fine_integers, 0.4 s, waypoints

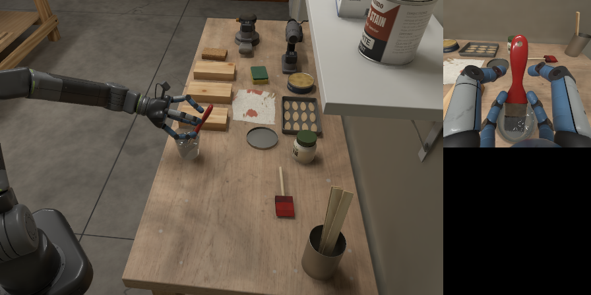R 589 43 139, 68 -67 -31, -67 -38 -64, 58, tips 0 -37 147, 36 0 147, 0 38 146, -38 0 146. Camera 150 -642 821, 44 56 -70, 78 -62 -1
58882,4342,13945,18211,-17402,18377,5816,0,-3661,14689,3626,-30,14663,-17,3755,14620,-3779,-2,14628

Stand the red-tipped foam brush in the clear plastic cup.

56177,6981,15560,18208,-17404,18376,5696,0,-3636,14686,3641,-44,14655,-65,3684,14622,-3598,31,14608
